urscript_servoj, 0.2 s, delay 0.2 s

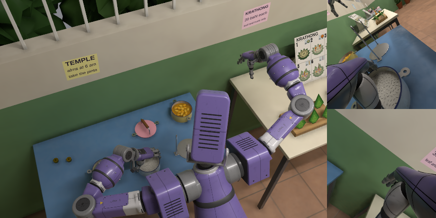R joints 13 114 34 80 108 -67 4, 544 -466 295, 0 0 -100, 100 0 0, 96, tips 15 -12 123, 21 106 124, 4 106 125, -13 107 122. L joints 92 77 -66 132 98 -54 -31, 375 162 41, 1 -3 -100, -19 98 -3, 96, tips 15 13 121, 21 -115 117, 4 -116 119, -13 -113 118. Torso joints 301. Base. Camera -403 379 1502, 57 -23 -79, -40 -92 -2
servoj([0.2318, 1.9895, 0.5909, 1.3921, 1.8897, -1.1681, 0.0661]) # right
rq_move(0) # right
set_thumb([0.015, -0.012, 0.123]) # right
set_index([0.021, 0.106, 0.124]) # right
set_middle([0.004, 0.106, 0.125]) # right
set_ring([-0.013, 0.107, 0.122]) # right
servoj([1.6038, 1.3360, -1.1577, 2.3065, 1.7104, -0.9473, -0.5432]) # left
rq_move(0) # left
set_thumb([0.015, 0.013, 0.121]) # left
set_index([0.021, -0.115, 0.117]) # left
set_middle([0.004, -0.116, 0.119]) # left
set_ring([-0.013, -0.113, 0.118]) # left
set_torso([0.301])
set_base([0.000, 0.000, 0.0000])

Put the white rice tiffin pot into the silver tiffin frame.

servoj([0.2336, 1.9879, 0.5906, 1.3929, 1.8888, -1.1690, 0.0658]) # right
servoj([1.6244, 1.3409, -1.1386, 2.3179, 1.7277, -0.9690, -0.5189]) # left
set_thumb([0.015, -0.011, 0.125]) # left
set_index([0.021, -0.103, 0.122]) # left
set_middle([0.004, -0.108, 0.121]) # left
set_ring([-0.013, -0.110, 0.118]) # left
set_base([0.000, 0.000, 0.0001])
